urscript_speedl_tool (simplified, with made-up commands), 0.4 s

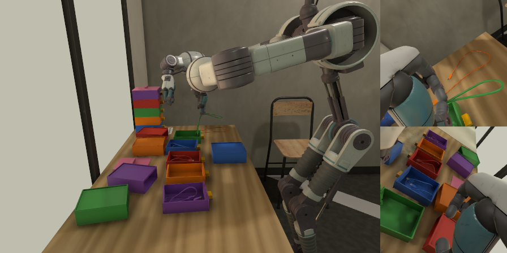R -120 316 1410, 1 100 0, -12 0 -99, 24, tips 24 27 133, 25 89 135, 9 54 93. L 58 357 1324, 1 100 0, -4 0 -100, 0, tips 24 -45 133, 28 -63 135, 9 -55 81. Base. Camera 509, -1 31 95, 100 3 0

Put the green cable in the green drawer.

right: speedl(in_tool([0.000, 0.000, 0.000, 0.00, 0.00, 0.00]), a=5)
right: rq_move(202)
right: set_thumb([0.000, 0.000, 0.000])
right: set_index([0.000, 0.000, 0.000])
right: set_middle([0.000, 0.000, 0.000])
left: speedl(in_tool([-0.081, -0.001, 0.099, 0.00, 0.00, 0.00]), a=5)
left: rq_move(255)
left: set_thumb([0.000, 0.000, 0.000])
left: set_index([0.000, 0.000, 0.000])
left: set_middle([0.000, 0.000, 0.000])
set_base([0.000, 0.000, 0.000])
